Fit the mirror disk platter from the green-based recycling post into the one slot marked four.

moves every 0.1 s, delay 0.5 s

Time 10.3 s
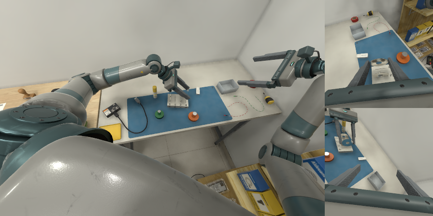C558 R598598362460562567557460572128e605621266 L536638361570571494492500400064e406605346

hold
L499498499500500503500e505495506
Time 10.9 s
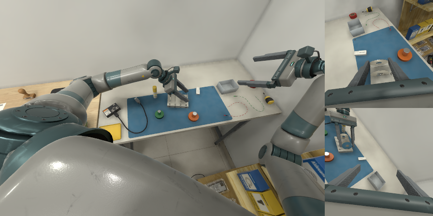C558 R598598362460562567557460572128e605621266 L536644361570571495492500400064e407607345

hold
L499499498500500502500
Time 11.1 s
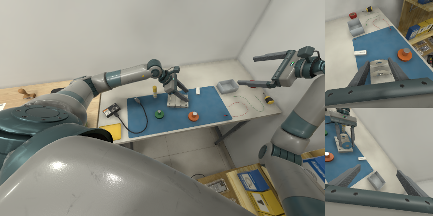C558 R598598362460562567557460572128e605621266 L536644361569572494492500400064e407607345

hold
hold
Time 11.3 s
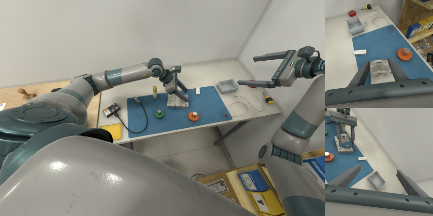C558 R598598362460562567557460572128e605621267 L535644361566575495492500400064e408605347

hold
L500502499
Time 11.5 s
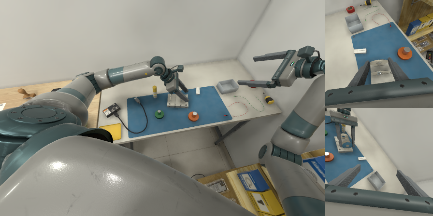C558 R598598362460562567557460572128e605621267 L535644361563578495492500400064e410604348

L501504499
L501506499
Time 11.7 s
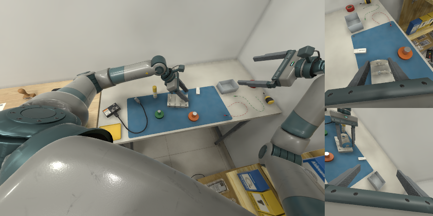C558 R598598362460562567557460572128e605621266 L535644361562579495492500400064e411604349

L500506499
L500507499
L500507499
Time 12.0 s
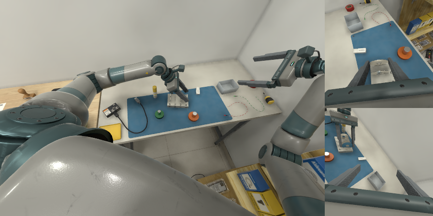C558 R598598362460562567557460572128e605621267 L535644361561579495492500400064e411604349

L500507499
L500506499
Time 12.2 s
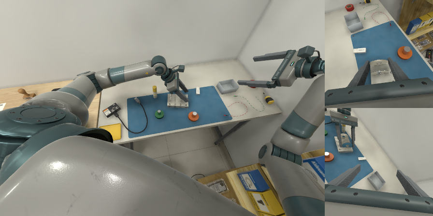C558 R598598362460562567557460572128e605621266 L535645361561579495492500400064e411604348

L500504499
hold
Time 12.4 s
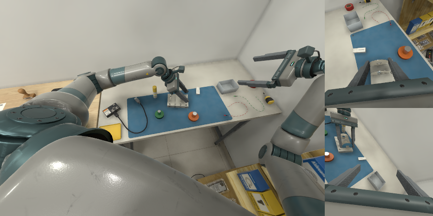C558 R598598362460562567557460572128e605621266 L535646361561579495492500400064e411604348

hold
hold
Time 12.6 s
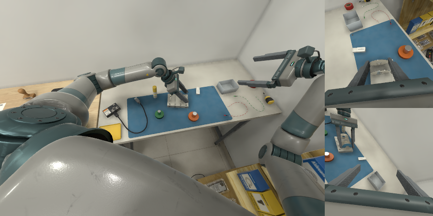C558 R598598362460562567557460572128e605621266 L535647361561579495492500400064e411605348

L500499499500499500517
hold
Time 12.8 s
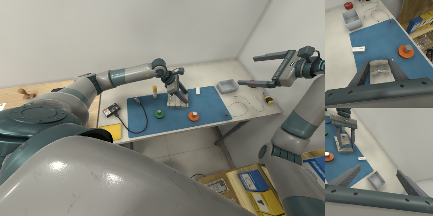C558 R598598362460562567557460572128e605621267 L535648361561579495492500400064e411606347

hold
hold
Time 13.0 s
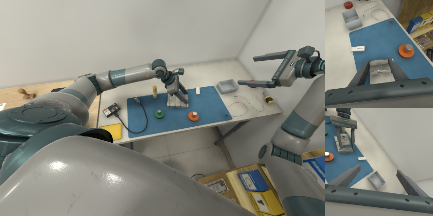C558 R598598362460562567557460572128e605621267 L535649361561579495492500400064e411606347

L499496499
L497489499
L494479499
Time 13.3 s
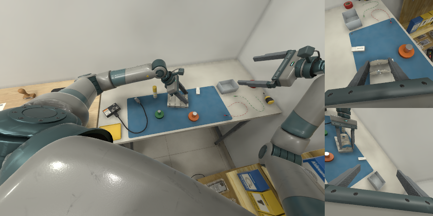C558 R598598362460562567557460572128e605621267 L535649361561579495492500400068e411606347

L491469499
L488460499500501500506
L485454499
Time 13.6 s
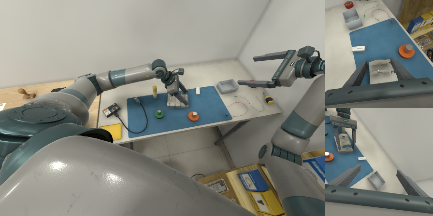C558 R598598362460562567557460572128e605621266 L535649361562579496493500400081e411606347

L482451500500500500509
L481453500500500500500
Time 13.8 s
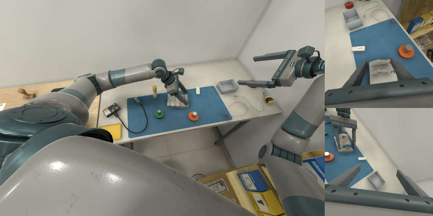C558 R598598362460562567557460572128e605621267 L535648361562579496493500400081e411606347

L482458500500500500504
L485467499
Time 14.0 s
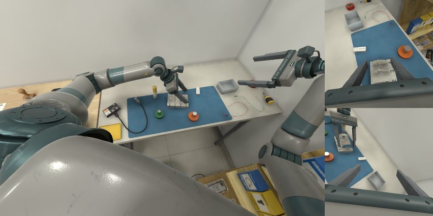C558 R598598362460562567557460572128e605621266 L534644361562579496493500400081e410604348

L490476499
hold
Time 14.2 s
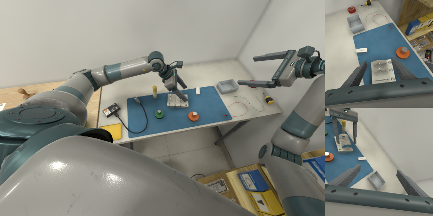C558 R598598362460562567557460572128e605621266 L532637361562579496493500400087e408600349

hold
hold
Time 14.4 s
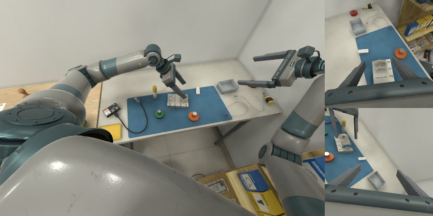C558 R598598362460562567557460572128e605621266 L529629361562579496493500400096e406596351

hold
hold
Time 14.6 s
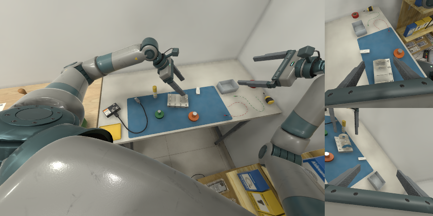C558 R598598362460562567557460572128e605621267 L527625362562579496493500400100e404593351

hold
L500499499
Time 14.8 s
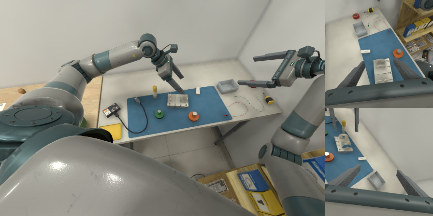C558 R598598362460562567557460572128e605621267 L525621362562579496493500400100e403591352

hold
hold
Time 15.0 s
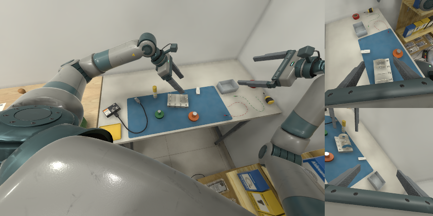C558 R598598362460562567557460572128e605621266 L525620362562579495493500400100e403591352

hold
hold
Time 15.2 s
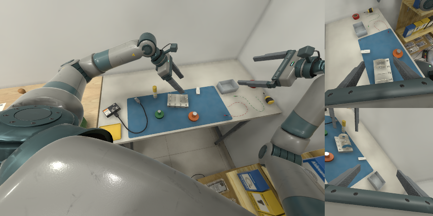C558 R598598362460562567557460572128e605621266 L525620362562579495493500400100e403591352

hold
hold
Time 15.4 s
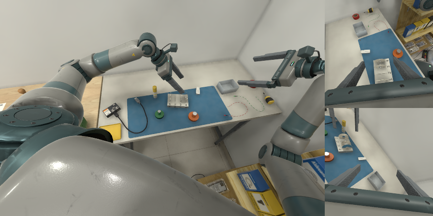C558 R598598362460562567557460572128e605621266 L525620362562579495493500400100e403591352

hold
hold
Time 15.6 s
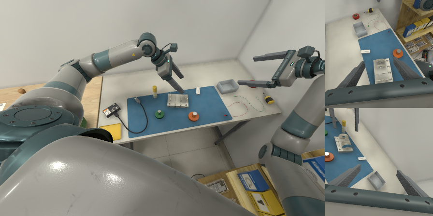C558 R598598362460562567557460572128e605621266 L525620362562579495493500400100e403591352

done
